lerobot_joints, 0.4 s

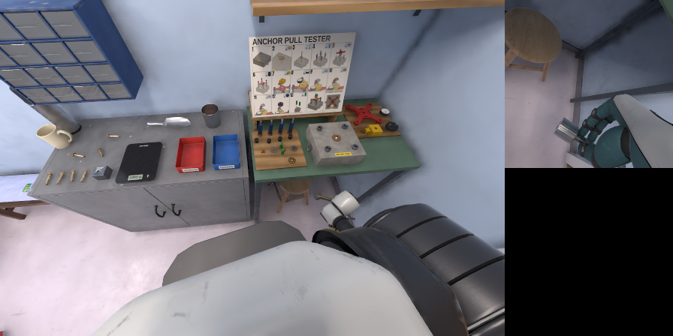R joints -24 27 82 -2 -54 53, 181 -486 663, -36 -1 -93, 67 -70 -26, 5, tips 14 35 124, 23 55 125, 5 55 125, -10 43 56, -22 42 51. Torso joints 417. Base. Camera 57 -26 1505, 49 -16 -86, -30 -95 0
{"j1.pos": -24.2, "j2.pos": 27.4, "j3.pos": 82.3, "j4.pos": -1.9, "j5.pos": -53.9, "j6.pos": 52.7, "grip.pos": 5, "thumb_x.pos": 14.2, "thumb_y.pos": 34.6, "thumb_z.pos": 124.4, "index_x.pos": 23.5, "index_y.pos": 55.0, "index_z.pos": 125.2, "middle_x.pos": 4.9, "middle_y.pos": 54.8, "middle_z.pos": 124.6, "ring_x.pos": -10.2, "ring_y.pos": 42.6, "ring_z.pos": 55.7, "little_x.pos": -21.8, "little_y.pos": 41.6, "little_z.pos": 51.2, "t1.pos": 417.3, "forward.pos": 0.0, "left.pos": 0.0, "turn_left.pos": 0.0}

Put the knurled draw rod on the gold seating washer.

{"j1.pos": -34.8, "j2.pos": 37.0, "j3.pos": 102.5, "j4.pos": -6.7, "j5.pos": -66.9, "j6.pos": 59.8, "grip.pos": 0, "thumb_x.pos": 16.1, "thumb_y.pos": 62.0, "thumb_z.pos": 113.2, "index_x.pos": 20.6, "index_y.pos": 41.5, "index_z.pos": 119.4, "middle_x.pos": 4.8, "middle_y.pos": 40.2, "middle_z.pos": 116.1, "ring_x.pos": -10.6, "ring_y.pos": 42.1, "ring_z.pos": 56.1, "little_x.pos": -21.1, "little_y.pos": 40.8, "little_z.pos": 52.0, "t1.pos": 417.4, "forward.pos": 0.0, "left.pos": 0.0, "turn_left.pos": 0.0}
